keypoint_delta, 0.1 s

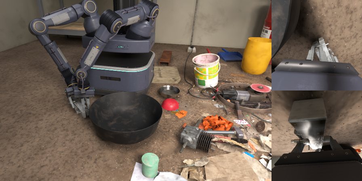R -351 660 1071, 38 76 -52, 80 0 59, 81. L -292 632 1001, 0 100 0, -99 0 -12, 16. Camera 695, 0 46 89, 100 -1 0

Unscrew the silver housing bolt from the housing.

R499501499510502508494501496 L500500501515500500484499500
